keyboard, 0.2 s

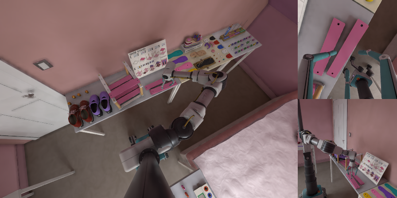R 166 1084 575, 0 100 -1, 40 -1 -91, 83, tips 0 -48 200, 42 24 199, -41 24 199. Base. Camera 1172, 0 93 36, 100 0 0

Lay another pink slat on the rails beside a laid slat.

> f21
